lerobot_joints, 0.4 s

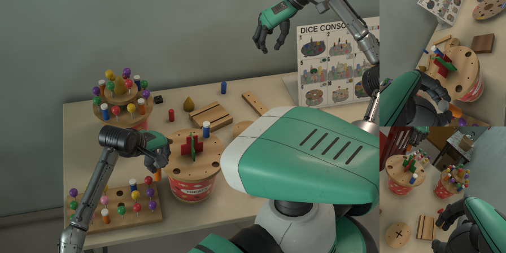R joints 143 72 -91 82 124 -99 -38, 478 -370 358, -1 0 -100, 49 87 -1, 22, tips 15 28 125, 24 65 126, 7 65 126, -10 40 66, -22 40 59. L joints 106 57 -67 118 109 -74 -11, 442 89 230, 1 0 -100, -26 97 0, 12, tips 15 -33 124, 24 -60 126, 6 -60 125, -10 -42 56, -22 -42 51. Torso joints 143. Base. Camera -137 486 1126, 51 -45 -73, -66 -75 0
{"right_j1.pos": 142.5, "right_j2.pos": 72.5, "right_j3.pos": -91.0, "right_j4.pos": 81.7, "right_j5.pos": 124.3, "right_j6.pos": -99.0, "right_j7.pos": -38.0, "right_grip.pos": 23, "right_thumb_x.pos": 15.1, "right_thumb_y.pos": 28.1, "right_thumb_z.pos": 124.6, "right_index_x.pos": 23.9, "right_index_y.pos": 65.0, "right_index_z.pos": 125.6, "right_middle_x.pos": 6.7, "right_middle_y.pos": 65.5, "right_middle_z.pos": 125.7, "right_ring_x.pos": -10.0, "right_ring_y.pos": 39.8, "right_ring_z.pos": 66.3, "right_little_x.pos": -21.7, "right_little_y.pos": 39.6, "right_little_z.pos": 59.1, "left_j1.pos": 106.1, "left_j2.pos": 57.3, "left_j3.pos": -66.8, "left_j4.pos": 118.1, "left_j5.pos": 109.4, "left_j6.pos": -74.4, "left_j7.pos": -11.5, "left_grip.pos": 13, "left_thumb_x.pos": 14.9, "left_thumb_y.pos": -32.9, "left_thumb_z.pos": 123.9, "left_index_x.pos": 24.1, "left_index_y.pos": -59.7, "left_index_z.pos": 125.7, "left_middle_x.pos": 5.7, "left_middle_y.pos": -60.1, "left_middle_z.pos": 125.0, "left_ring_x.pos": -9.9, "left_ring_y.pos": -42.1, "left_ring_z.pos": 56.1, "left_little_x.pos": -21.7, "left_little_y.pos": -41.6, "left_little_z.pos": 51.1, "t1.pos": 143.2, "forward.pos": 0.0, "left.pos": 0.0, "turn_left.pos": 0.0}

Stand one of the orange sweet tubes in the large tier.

{"right_j1.pos": 142.5, "right_j2.pos": 72.5, "right_j3.pos": -91.0, "right_j4.pos": 81.8, "right_j5.pos": 124.3, "right_j6.pos": -98.9, "right_j7.pos": -38.0, "right_grip.pos": 23, "right_thumb_x.pos": 15.1, "right_thumb_y.pos": 28.1, "right_thumb_z.pos": 124.6, "right_index_x.pos": 23.8, "right_index_y.pos": 65.1, "right_index_z.pos": 125.5, "right_middle_x.pos": 6.7, "right_middle_y.pos": 65.0, "right_middle_z.pos": 125.7, "right_ring_x.pos": -10.0, "right_ring_y.pos": 39.8, "right_ring_z.pos": 66.3, "right_little_x.pos": -21.0, "right_little_y.pos": 39.7, "right_little_z.pos": 58.7, "left_j1.pos": 109.6, "left_j2.pos": 43.0, "left_j3.pos": -68.1, "left_j4.pos": 121.0, "left_j5.pos": 104.5, "left_j6.pos": -72.4, "left_j7.pos": 2.5, "left_grip.pos": 0, "left_thumb_x.pos": 15.8, "left_thumb_y.pos": -42.2, "left_thumb_z.pos": 121.0, "left_index_x.pos": 22.2, "left_index_y.pos": -53.3, "left_index_z.pos": 123.2, "left_middle_x.pos": 6.2, "left_middle_y.pos": -55.6, "left_middle_z.pos": 123.5, "left_ring_x.pos": -10.0, "left_ring_y.pos": -43.0, "left_ring_z.pos": 55.6, "left_little_x.pos": -21.4, "left_little_y.pos": -41.5, "left_little_z.pos": 51.2, "t1.pos": 143.3, "forward.pos": 0.0, "left.pos": 0.0, "turn_left.pos": 0.0}
